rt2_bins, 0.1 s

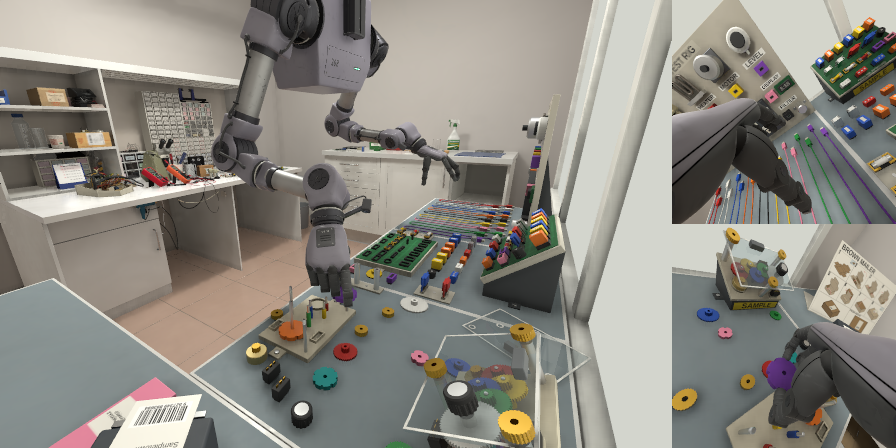R 316 -406 83, 8 5 -100, 54 -84 0, 25, tips 15 19 108, 23 74 109, 5 45 63, -12 42 56, -28 40 51. L 289 320 189, 24 0 -97, -97 0 -24, 96, tips 15 12 123, 26 -105 124, 5 -106 125, -16 -106 122, -40 -102 103. Base. Camera 576 -824 391, -52 80 -31, 84 54 -1

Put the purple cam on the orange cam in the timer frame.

0 115 118 130 129 129 119 228 128 128 128 128 128 128 128 128 128 128 128 128 128 128 128 128 128 128 128 128 128 0 128 128 128 128 128 128 128 128 128 128 128 128 128 128 128 128 128 128
